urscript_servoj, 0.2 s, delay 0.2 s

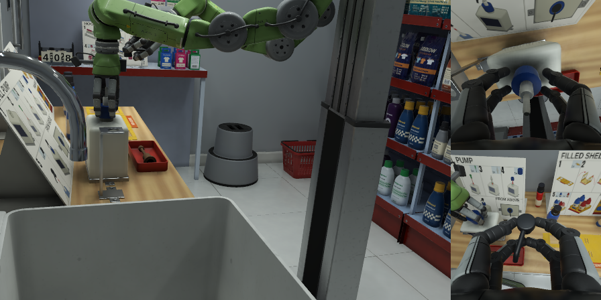R joints -5 -39 73 86 164 82 -122, 569 -126 306, 74 18 -64, 24 -97 0, 23, tips 19 -19 146, 18 20 146, -18 5 141, -18 -5 141. L joints -11 30 32 39 135 126 -126, 628 93 182, 0 0 -100, -5 -100 0, 53, tips 18 34 146, 18 -34 146, -18 -34 146, -18 35 146. Torso joints 837. Base. Camera 538 1360 490, -18 -94 -31, -98 16 8
servoj([-0.0845, -0.6887, 1.2721, 1.4925, 2.8587, 1.4347, -2.1297]) # right
rq_move(208) # right
set_thumb([0.019, -0.019, 0.146]) # right
set_index([0.018, 0.020, 0.146]) # right
set_middle([-0.018, 0.005, 0.141]) # right
set_ring([-0.018, -0.005, 0.141]) # right
servoj([-0.1900, 0.5176, 0.5651, 0.6866, 2.3602, 2.2051, -2.2075]) # left
rq_move(149) # left
set_thumb([0.018, 0.034, 0.146]) # left
set_index([0.018, -0.034, 0.146]) # left
set_middle([-0.018, -0.034, 0.146]) # left
set_ring([-0.018, 0.035, 0.146]) # left
set_torso([0.837])
set_base([0.000, 0.000, 0.0000])

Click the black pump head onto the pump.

servoj([-0.0848, -0.6898, 1.2724, 1.4936, 2.8583, 1.4348, -2.1295]) # right
rq_move(238) # right
set_thumb([0.019, 0.018, 0.124]) # right
set_index([0.020, -0.028, 0.115]) # right
set_middle([-0.018, -0.026, 0.119]) # right
set_ring([-0.018, 0.026, 0.119]) # right
servoj([-0.1886, 0.4854, 0.7345, 0.6647, 2.2371, 2.3857, -2.3305]) # left
rq_move(148) # left
set_thumb([0.018, 0.035, 0.146]) # left
set_ring([-0.018, 0.035, 0.147]) # left
set_base([0.000, 0.000, -0.0001])
